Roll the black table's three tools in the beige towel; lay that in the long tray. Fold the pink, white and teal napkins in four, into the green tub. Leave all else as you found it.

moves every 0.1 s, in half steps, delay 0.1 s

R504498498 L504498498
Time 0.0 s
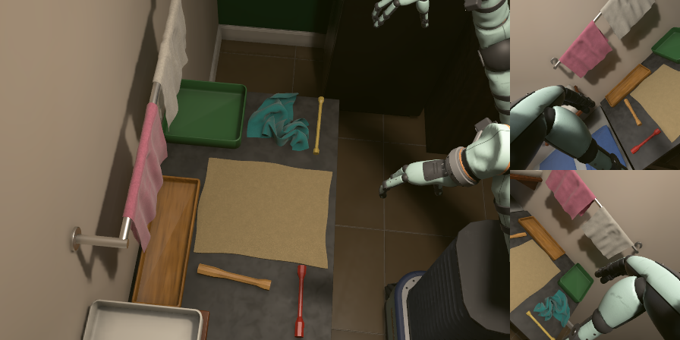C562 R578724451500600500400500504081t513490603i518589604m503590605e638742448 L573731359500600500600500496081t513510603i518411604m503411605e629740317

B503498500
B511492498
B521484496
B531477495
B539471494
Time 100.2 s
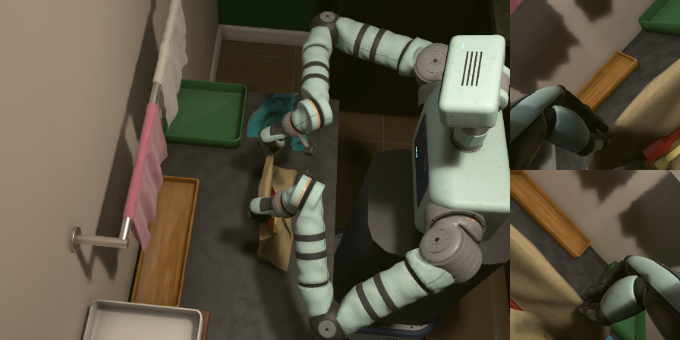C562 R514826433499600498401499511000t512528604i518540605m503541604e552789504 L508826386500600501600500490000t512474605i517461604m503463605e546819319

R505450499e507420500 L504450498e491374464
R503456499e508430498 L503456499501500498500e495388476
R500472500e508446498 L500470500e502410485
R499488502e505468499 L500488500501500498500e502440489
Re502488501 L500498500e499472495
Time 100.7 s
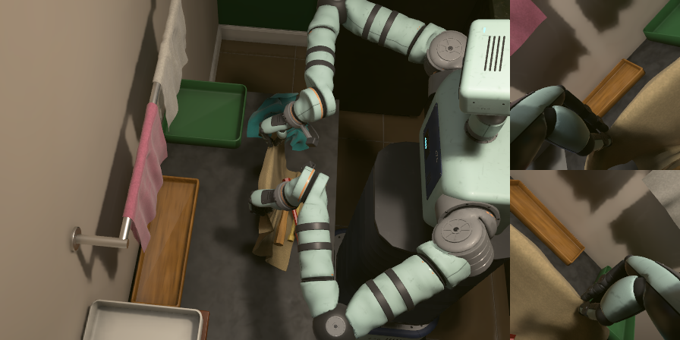C562 R514815432499600498401499511000t512528604i518540605m503541604e554768504 L508816386500600502599501490000t512474605i517461604m503463605e544787310

R502500501
hold
hold
hold
hold
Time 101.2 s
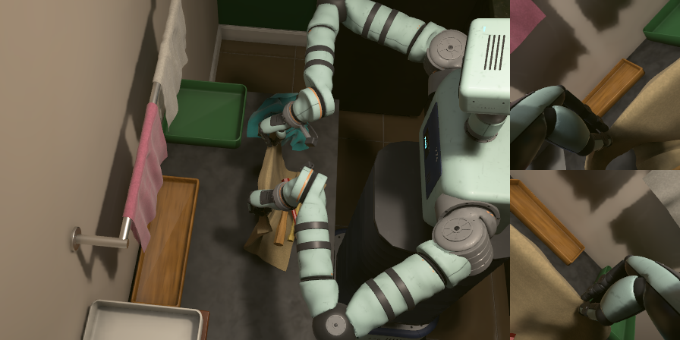C562 R514816433499600498401499511000t512528604i518540605m503541604e554767504 L508816386500600502599500490000t512474605i517461604m503463605e544783309

hold
hold
hold
hold
hold
R497502501 L507502500
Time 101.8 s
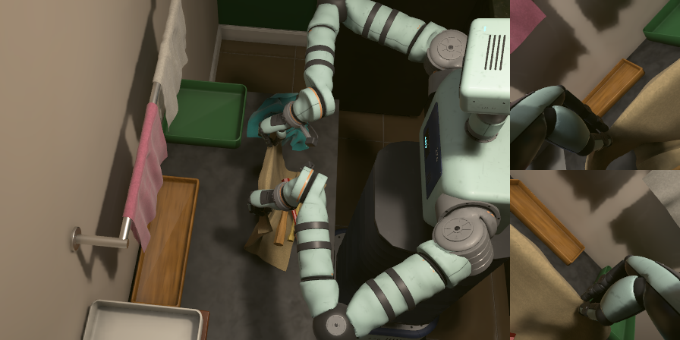C562 R514816433499600498401499511000t512528604i518540605m503541604e554767504 L508816386500600502599500490000t512474605i517461604m503463605e544783309

R493508500 L510510499
R487514502 L512520500
R484520504 L512526500
R482522503498500499500 L510528499
R480522502 L507526500
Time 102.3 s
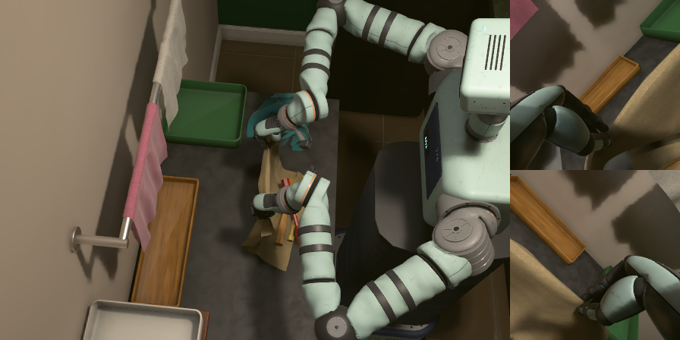C562 R510820433500600498401500511000t512528604i518540605m503541604e554770503 L510822386500600502599500490000t512474605i517461604m503463605e545786309

R483524502500500500500 L504526500
R485524503 L500526500
R482522503 L496526500
R482522503 L490526501500498500500
R483524502 L488526500
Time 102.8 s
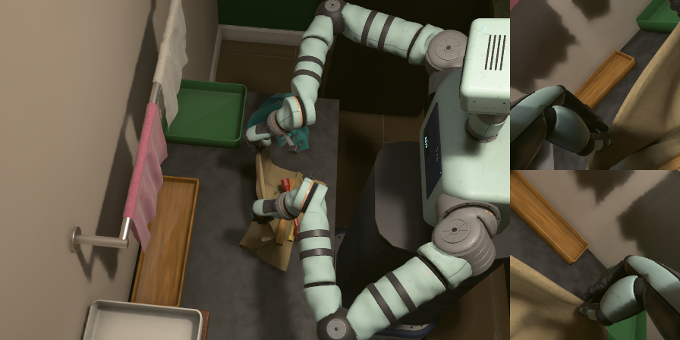C562 R505828433500600498401501511000t512528604i518540605m503541604e554775502 L509830386500600502599500490000t512474605i517461604m503463605e547791309

R482524503 L487524502
R482522503 L485522503
R482520503 L481520501
R484520504 L478520501
R484518504 L477518503
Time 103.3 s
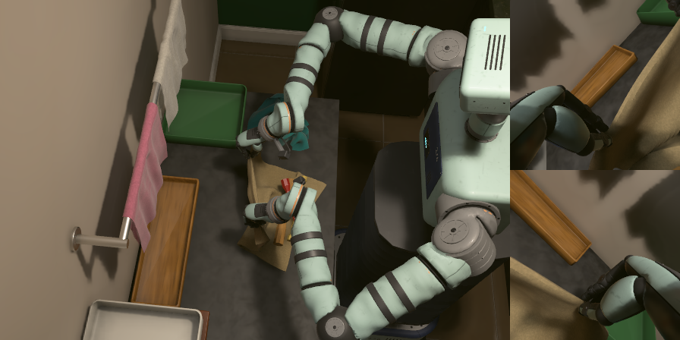C562 R499835434500600498401501511000t512528604i518540605m503541604e553780500 L504837386501600502600500490000t512474605i517461604m503463605e547796311

R484516504 L476516502
R486516504 L476514502
R486518504 L475516504
R486518504 L475516504
R485518503 L476516502
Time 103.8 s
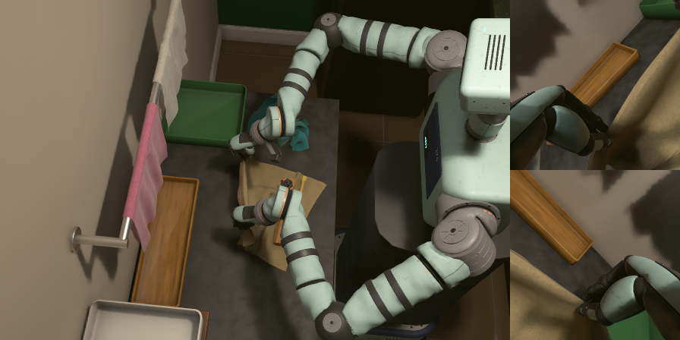C562 R494841435500600498401501511000t512528604i518540605m503541604e553784498 L497843387501600502600499490000t512474605i517461604m503463605e547798314

R485518503 L476516502
R485518503 L476516502
R485518503 L476516502
R486518504 L476516502
R486518504 L476516502
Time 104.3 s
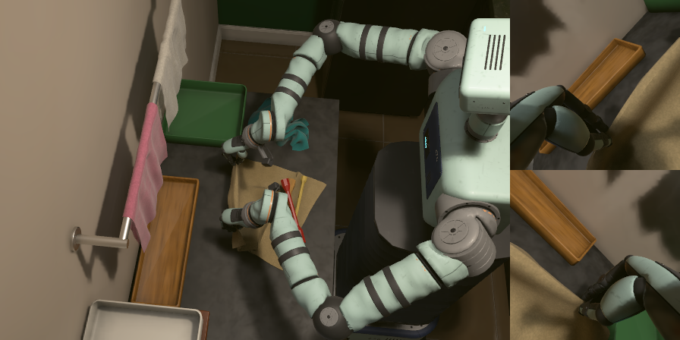C562 R489847435500600498401501511000t512528604i518540605m503541604e553787496 L490848388501600502600499490000t512474605i517461604m503463605e546800317

R487518502 L476516502
R486518501 L477516503
R485518503t502518494 L477518503
R486520504 L477518503499500502500
R487522502 L479518504
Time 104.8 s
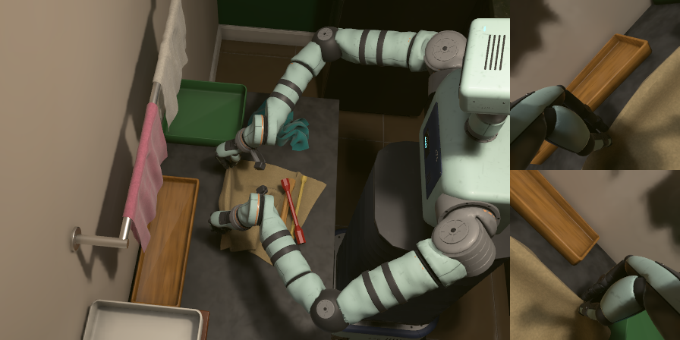C562 R485853436500600498401501511000t512528604i518540605m503541604e553791492 L482854389501600502600499490000t512474605i517461604m503463605e545802321

R487522502502502501500 L477518503
R487522502 L477518503499500502500
R489522503 L480518502
R490518501502500501500 L483516502499498502500
R492516502 L485514503
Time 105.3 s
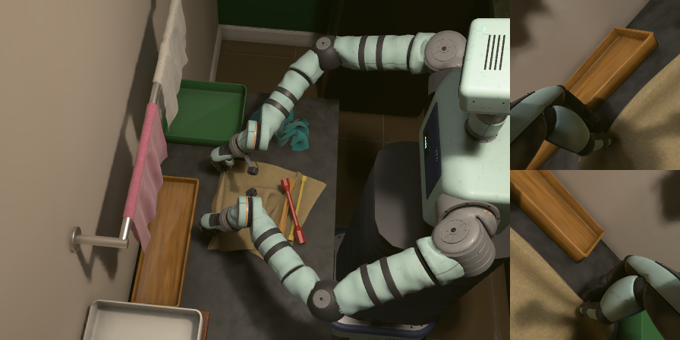C562 R481860436500600499401501512000t512528605i518540605m503541604e552794488 L476860390500600501600500491000t512474605i517461604m503463605e544803327

R495512501 L489510503
R497508501 L493504500
L497500501
hold
hold
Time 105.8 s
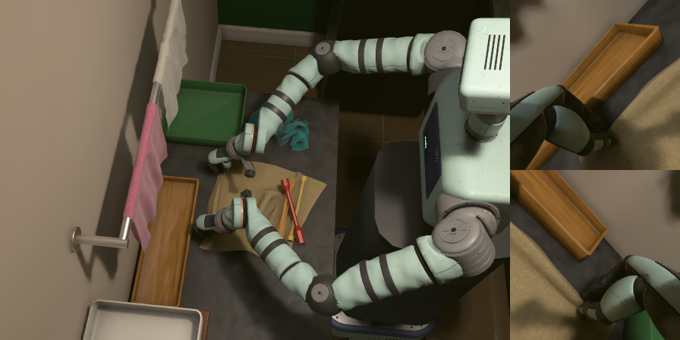C562 R479863436500600500401500512000t512528605i518540605m503541604e552796486 L473863390500600501600500491000t512474605i517461604m503463605e543804331

hold
hold
L503498499498500499500t502481494i499511495m501504498
Rt501511496i499497498m500502499 Lt501488496i500503498m500497499
Rt501500499i500510501m500511501 Lt500498499i501488502m500487502
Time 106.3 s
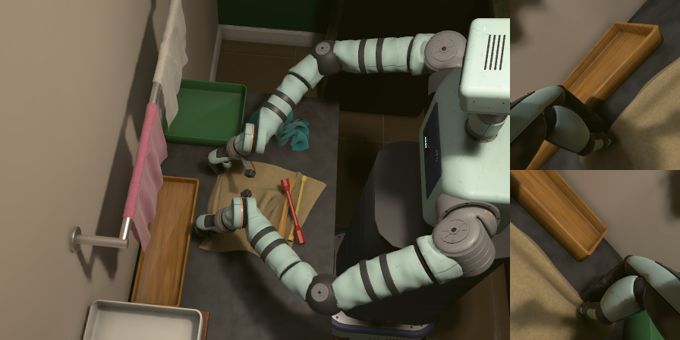C562 R479863436500600500401500512000t512528605i518540605m503541604e552796486 L473863390500600500600500491000t513474605i518461604m503463605e543804331

Rt500494500i500511500m500514501 Lt500504499i500482501m500482501
Rt500492501i500515500m500514501 Li500481500m500483500
Rt500493501m500508501 Lt500505500m501491499
Rt500497500i500506500m500503500 Li500495499
Ri500501500
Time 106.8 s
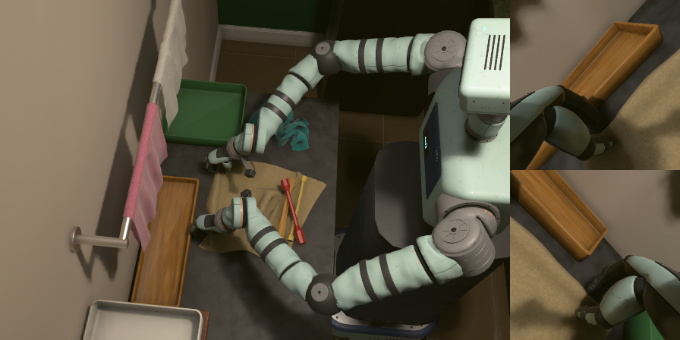C562 R479863436500600500401500512022t512522605i518557605m503557606e552796486 L473863390500600500600500491022t513477604i518443605m503443605e543804331

hold
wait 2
R503480499e495486501 L504480500t500496500i500502500m500503500
R506462497500498500500 L508460498t500495500i500503500m500504500
R515448495500494500500 L515446490502502501500i500504500
R527440490500492500500 L521442480503504499500t500496500i500504500m500504500e499474458
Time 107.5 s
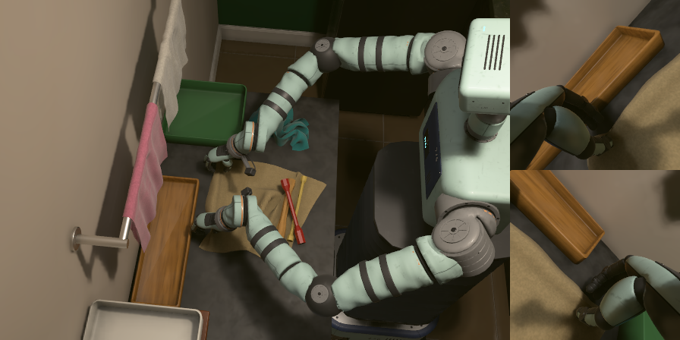C562 R479859436500600500401500512022t513522604i518557605m503557605e551793487 L474859390500600500600500491018t513476604i518444605m503445605e543803329

R541444482500490500500 L531450467503506499500t500496500i500504500m500504500e506474446
R548454477501488498500 L538458455505506499500i500504500m500504500
R553464473501488498500 L540466447505506499500t499500500i500499500m500499500
R555470470500488500500 L541474443504508498500t500495499i500503500m500501500
R556474468498490499500 L542480444504508498500t500499500i500501500
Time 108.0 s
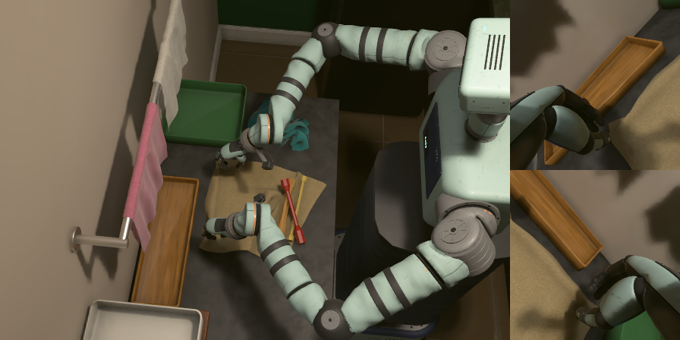C562 R490846431500600500400500502022t513522604i518557605m503557605e552787494 L482847380500600504599501486009t513471604i518450605m503450605e547797313

R559480467499490497500e497488501 L544482445504506498500t500497499
R560484465501488498500 L546486446504506498500t501492497i500506498m500503499
R561488464500488500500 L549490448505506499500t500499500i500501500m500501500
R562494462500488500500 L551494453505506499500t500496499i500503499m500501499
R560500461501488498500 L550500458504506498500t501493498i499504498m500502499
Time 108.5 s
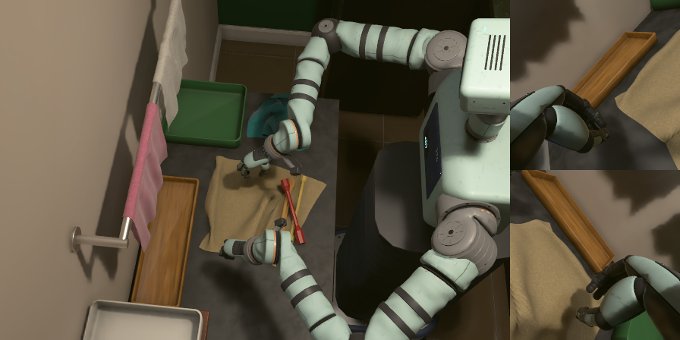C562 R506842422499600500400499491022t513522604i518557605m503557605e552786495 L494843365501600508598501480000t513465603i518454604m503452604e558792295

R558506460499488497500 L550502462502506497500t500504502i500498501m500499501
R558510457498488499500 L550504467504508498500
R555516458500488500500 L549508468504506498500
R554520460500488500500 L547510472504506498500
R547522463500490500500 L543512479
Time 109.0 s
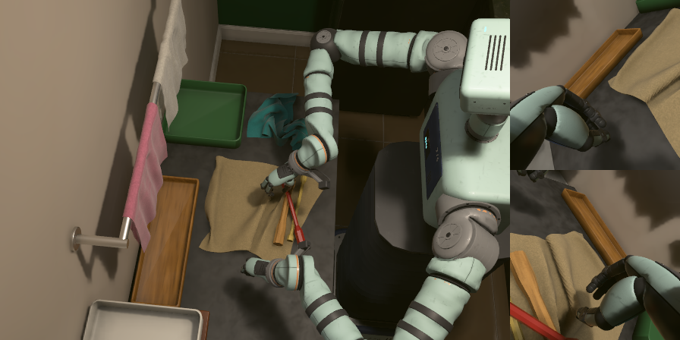C562 R521844410500600500402500480022t513522604i518557605m503557605e551790489 L507844355503599512597500474005t513469605i518452605m503451605e570787283

R539520469500490500500 L537512485501504498500t500501500
R529516478e498510480 L528508488501504498500
R521510487498496499500e498506487 L520506493
R511504493
hold
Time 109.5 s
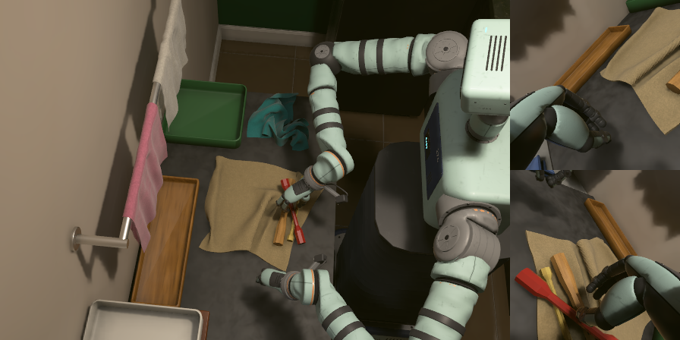C562 R531850402500600500404500473022t513522604i518557605m503557605e551795484 L516848350504599513596500471006t513470605i518451605m503451605e578785279

hold
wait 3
R502498504
L502496504
hold
hold
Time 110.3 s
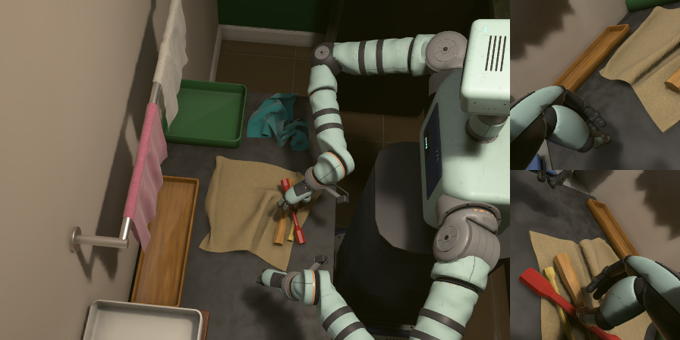C562 R531850402500600499404500472022t513522604i518557605m503557605e551795483 L516848350504599513596500471006t513470605i518451605m503451605e578785279

hold
R503502502504500500500
R503510502508500502500
R503518499510502503500
R503522499512502503500
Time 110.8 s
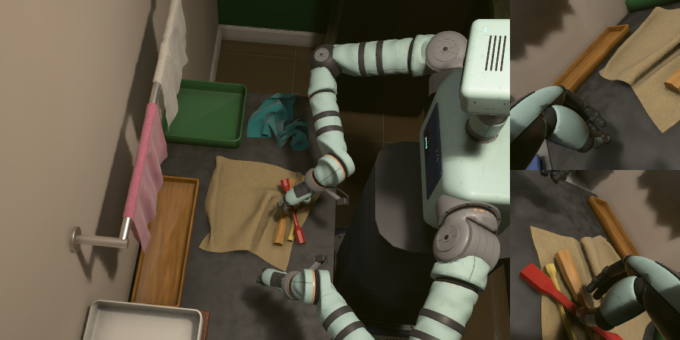C562 R531852402499600504404500473022t513522604i518557605m503557605e551796482 L516848350504599513596500471006t513470605i518451605m503451605e578785279

R503524502514502504500
R504524500511502504500
R504520500511502504500 L503498502
R503516502511500504500
R503512502508500502500
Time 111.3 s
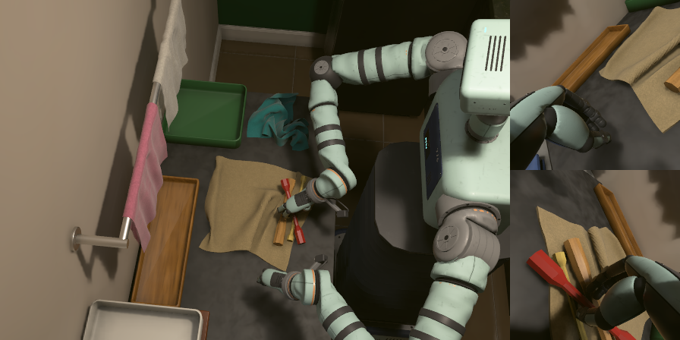C562 R531859402496599515403500474022t513522604i518557605m503557605e551799476 L516848350504599513596500471006t513470605i518451605m503451605e578785279

R502508501504500500500
hold
hold
Rm500503502
Rm500504502
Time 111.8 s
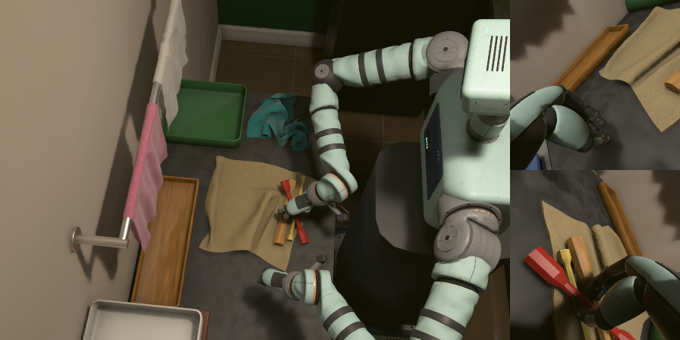C562 R531860402495598519403500474020t513522604i518556605m503554604e551800474 L516848350504599513596500471006t513470605i518451605m503451605e578785279

Rt500503500i500498500m500501502
R502504504t500505500i500496500m500498501
Ri500496500m500497501
Rt500504500i500496500m500498501
Rt500504500i500496500m500499502
